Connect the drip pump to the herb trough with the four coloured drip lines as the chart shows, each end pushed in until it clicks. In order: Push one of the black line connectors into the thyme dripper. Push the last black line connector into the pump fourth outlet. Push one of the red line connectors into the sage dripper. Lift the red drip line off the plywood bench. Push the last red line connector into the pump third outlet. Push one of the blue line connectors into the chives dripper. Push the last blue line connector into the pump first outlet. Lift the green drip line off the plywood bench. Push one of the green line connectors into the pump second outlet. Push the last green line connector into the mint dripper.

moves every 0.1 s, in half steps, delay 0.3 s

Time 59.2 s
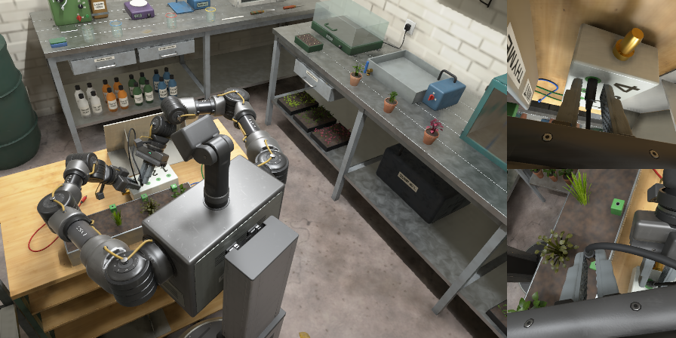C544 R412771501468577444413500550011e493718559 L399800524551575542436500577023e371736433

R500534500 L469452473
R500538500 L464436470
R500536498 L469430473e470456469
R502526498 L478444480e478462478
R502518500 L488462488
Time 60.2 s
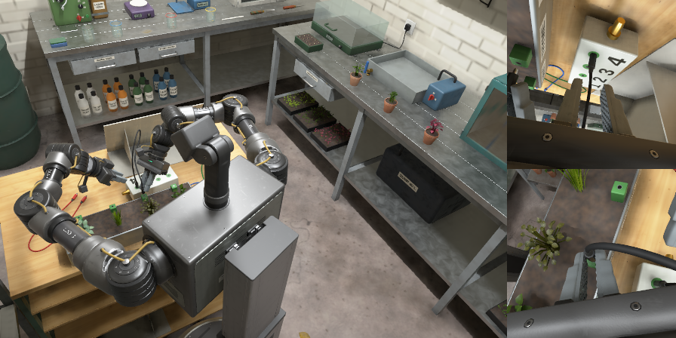C544 R412782501468577444413500550011e493724558 L389782516550575542436500577023e362725425

hold
hold
R500502500
R500504500
R500508500
R502510500500500502500
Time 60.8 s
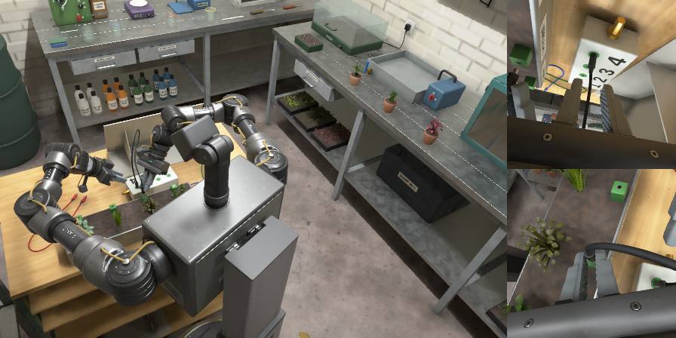C544 R412782501468577444413501550011e493724558 L389782516551575542436500577023e362725425

R502512500
R502510500
R500508500
R500506500
R500506500
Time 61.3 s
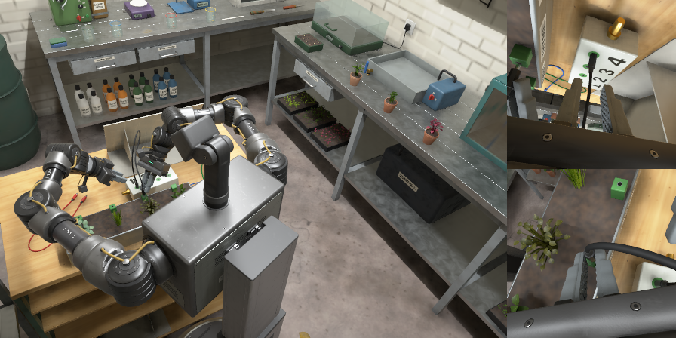C544 R412784501468577444413500550011e494725558 L389782516551575542436500577023e362725425

hold
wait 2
R500508498 L500500500
R500514498
R500518498
R500520498
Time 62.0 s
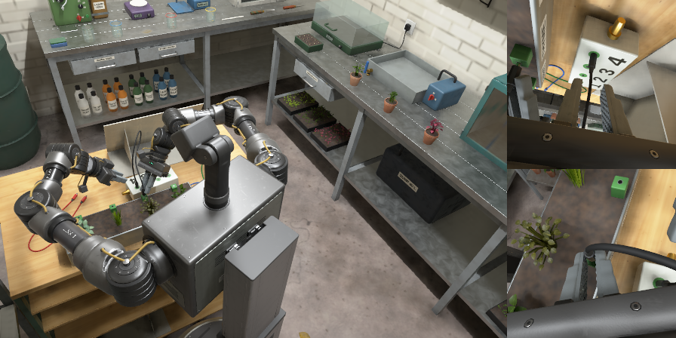C544 R412785501467576444413500550011e494726558 L389782516551575542436500577023e362725425

R500522498
R500524498
hold
hold
R500516498502500498500
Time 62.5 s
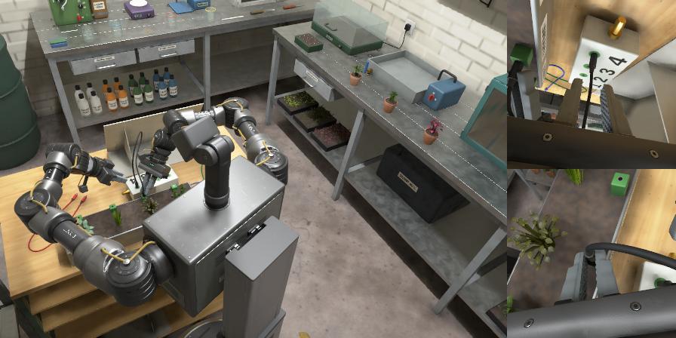C544 R412786501467576444413499550011e494727558 L390782516551575542436500577023e362725425

hold
R500510498
R500506498
R500500498
R500496498
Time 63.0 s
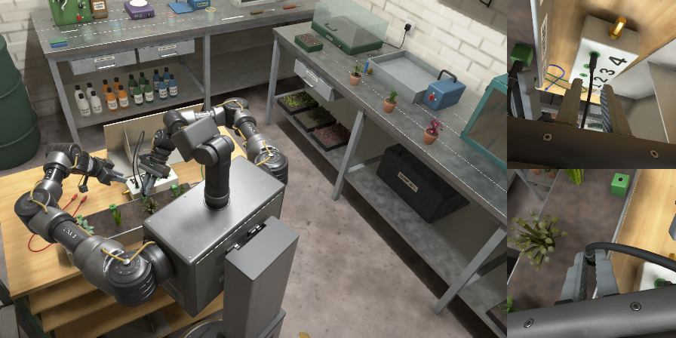C544 R412786501467575443413499550011e494728558 L390782516551575542436500577023e362725425

hold
hold
hold
hold
hold
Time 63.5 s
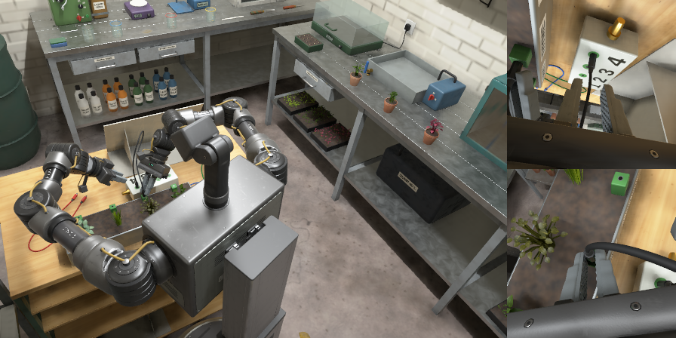C544 R412786501468576444413500550011e493727558 L389783516551575542436500577023e362725425

R500498498
R500500498498500500512
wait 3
R502500502 L500500500502500500504
R503496506 L498498500505504503500
R506490511 L496496499507508507500
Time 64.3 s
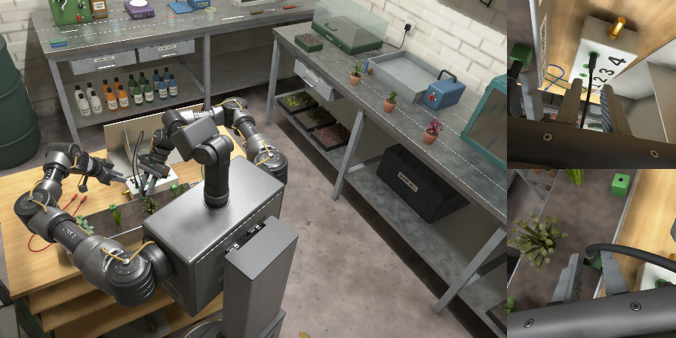C544 R412786501468576444413500550023e493727558 L389782516551575542436500577023e362725425

R512478520e514478508 L490494500515516514500
R520462529e525468512 L484494499524524520500
R523440538e531454515 L477494498532534529500
R526428542 L471496497537538534500
R524424540 L465496498537540536500
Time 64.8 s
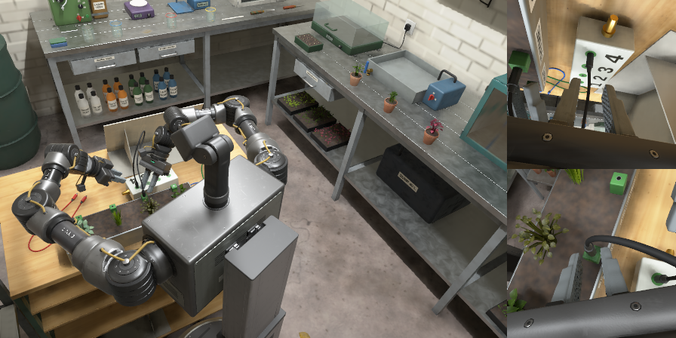C544 R413784503468576444413500550023e495726559 L388782516550575544441493580027e361725424

R520434533 L457500496537540536500
R515454524 L453502497535540538500
R509470517 L448504495536540540500
L446506496534540541500
L442508494534538541500
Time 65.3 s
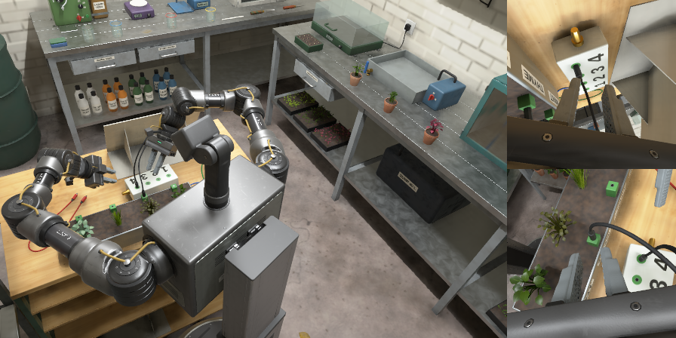C544 R419767514467576444413500550023e503715562 L379781515543574552481452585027e358722418

L440508495534538541500
R500500500 L440510495532538543500
L438512495531538545500
L438514495529538546500
L440514495529538546500
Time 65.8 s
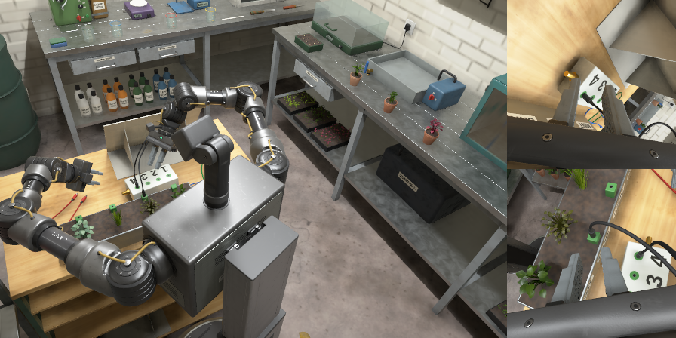C544 R420764515468576444413500550023e505712562 L365783514536572560529431566027e354720412

L442516494529538548500
L444518494527536548500
L446518496525536548500
L451518497526534550500
L455522496526534550500
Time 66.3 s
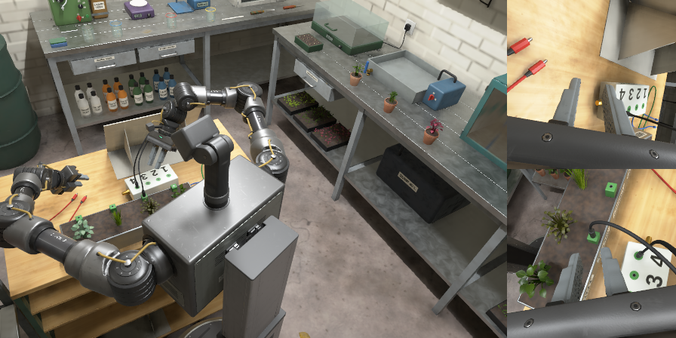C544 R420764515468576444413500550023e505712562 L350787513529569566573440531027e353719409

L461524497524534551500
L465524496521532549500
L471524499519528545500
L477524498513522536500
L486520501509516525500
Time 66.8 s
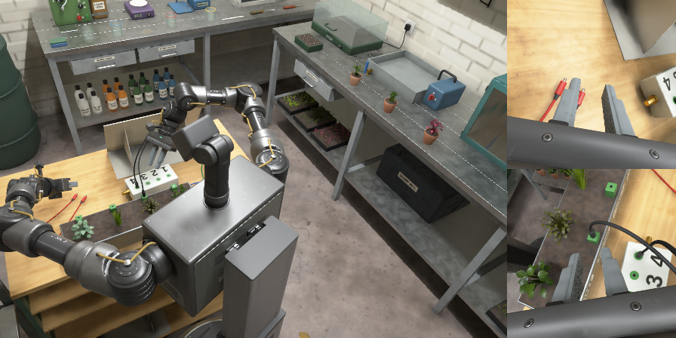C544 R420764515468576444413500550023e505712562 L339792512521565573597475495027e352722407

L492514499505508515500
L498508500503504506500
hold
hold
hold
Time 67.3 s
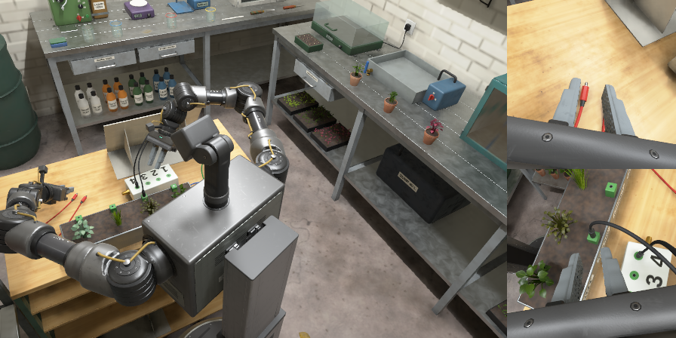C544 R420764515468576444413500550023e505712562 L334797512516563576598500479027e353725408

L500508502
L501518506
L504538513
L504550520
L504558520500502502500
L503552518
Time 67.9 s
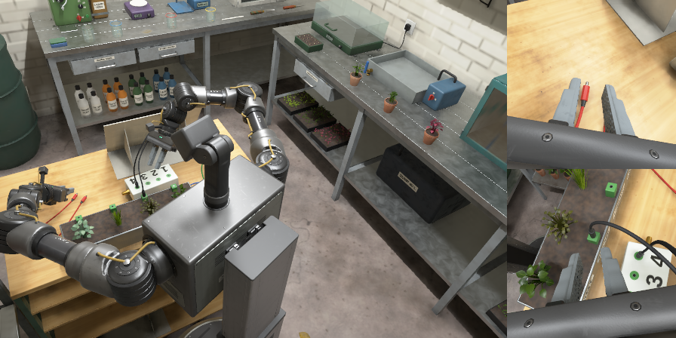C544 R420764515468576444413500550023e505712562 L334799512517563576598500479027e353727409

L504542509502500500500
L501530504
L500520500
L500512500
hold
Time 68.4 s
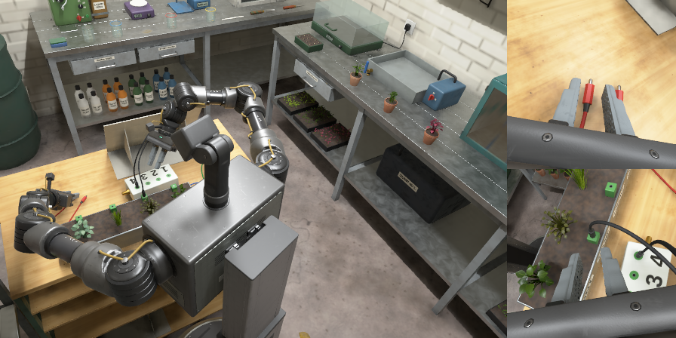C544 R420764515468576444413500550023e505712562 L335811517517563576597500478027e359738416

hold
hold
L500500500500500500472
hold
hold
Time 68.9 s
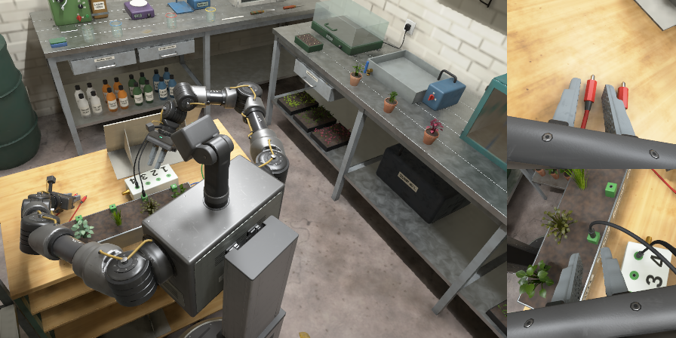C544 R420764515468576444413500550023e505712562 L335814517517562576598500478027e361741417

hold
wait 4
L500492500
L500482500
L500462498
L502442498497498496500
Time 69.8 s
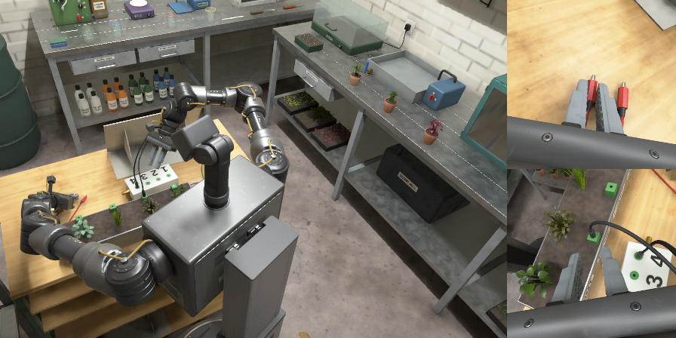C544 R420764515468576444413500550023e505712562 L335814517517562576598500478011e361741417

L503420493494494487500
L506402491490490477500
L509392484484484466500e478412480
L514392479478478457500
L515396471473472452500
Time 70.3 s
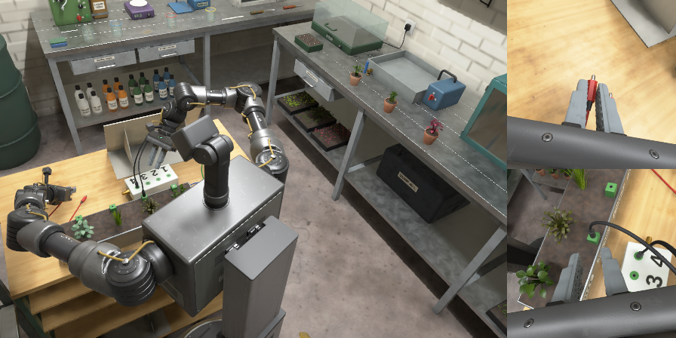C544 R420764515468576444413500550023e505712562 L335801516518563575598494481011e357732414

L520406464470470449500
L521416460468470447500
L524426455466468447500
L526438453464468450500
L529446448463466452500
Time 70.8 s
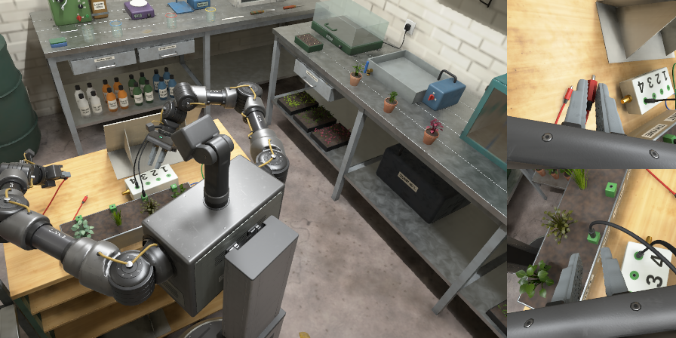C544 R420764515468576444413500550023e505712562 L339775509528569567590456508011e352712408

L528458444461466454500
L530468442459466455500
L530478442458466457500
L530486444456464457500
L531494446454464460500
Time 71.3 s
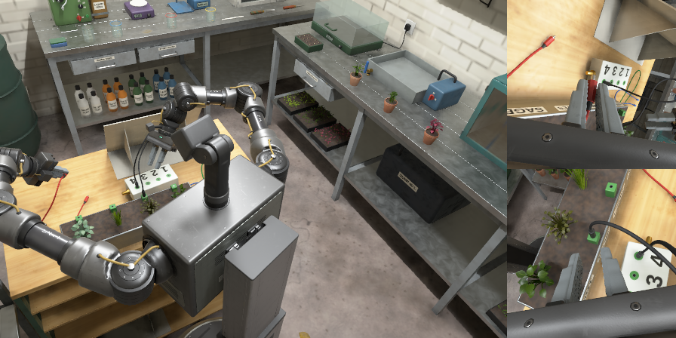C544 R420764515468576444413500550023e505712562 L346761497540573555557433547011e351701402

L529502446454464462500
L527512448453464464500
L525518449451462466500
L522526455451462468500
L521534460450464471500
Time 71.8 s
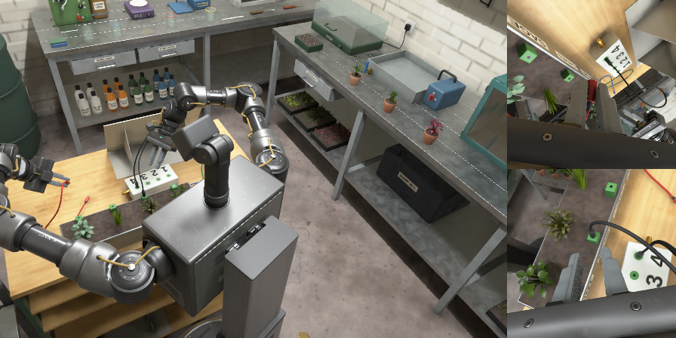C544 R420764515468576444413500550023e505712562 L353759483550576541514445583011e350699397

L519544468452468472500e504514524
L515550473457470477500e506514519
L511558480467476484500e505520515
L506560487478484490500e501532514
L502556491
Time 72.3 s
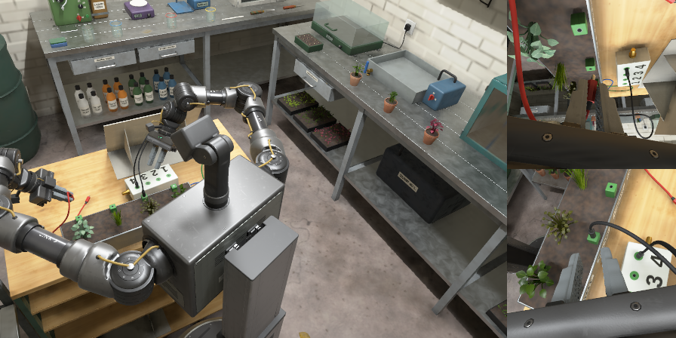C544 R420764515468576444413500550023e505712562 L358767473560576527476485596012e350702399

L501546496496498499500
L500532500
L502520500
R502500500 L500508500
hold
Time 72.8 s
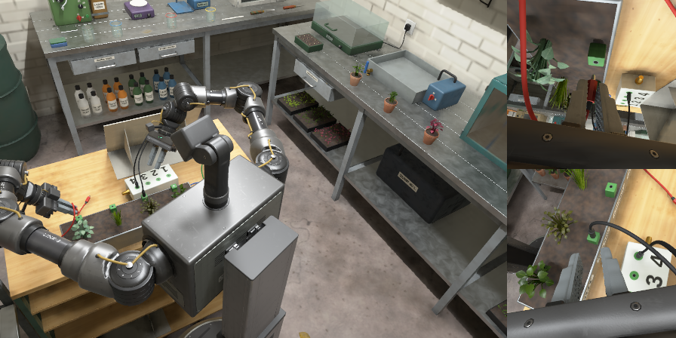C544 R420764515468576444413500550023e505712562 L359781470562575522466500594012e350709402

hold
hold
L502504502500500502500
L502508502501500504500
L502512500
L500514498498500502500
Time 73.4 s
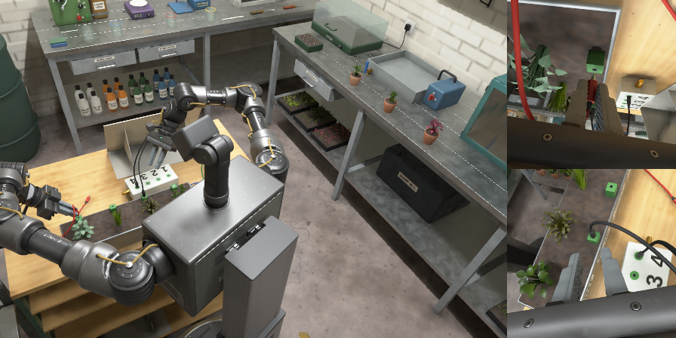C544 R420764515468576444413500550023e505712562 L359782470562575522466500594012e350711403

L500512500
L500508500
hold
L500506500
hold
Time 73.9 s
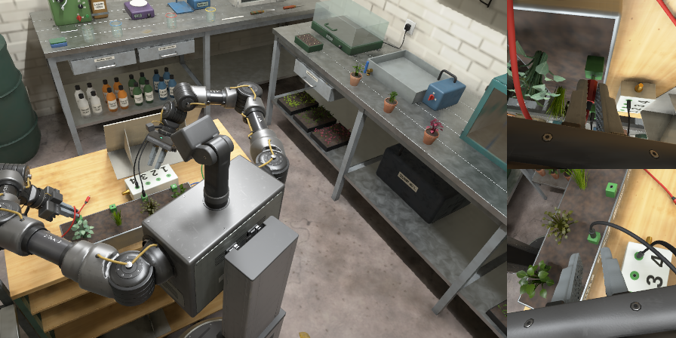C544 R420764515468576444413500550023e505712562 L359785471561576522466500594011e350712403

hold
L502510500
L502514500
L502518500
L502520500
L502524500
L502524500
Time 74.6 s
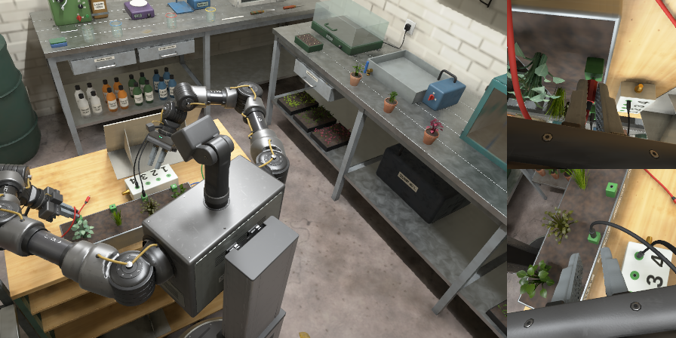C544 R420764515468576444413500550023e505712562 L359785470561576522466499594011e350713402

hold
hold
hold
L502512500
L502506500
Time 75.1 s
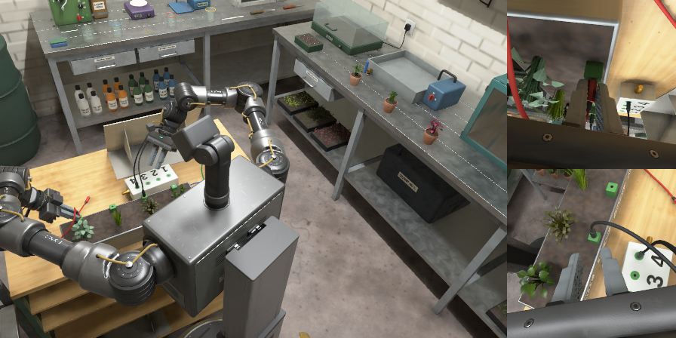C544 R420764515467576444413500550023e505712562 L359787470561576523466499594011e350714403

L500500500
L500496500
hold
hold
L500498500
L500498500500500500512
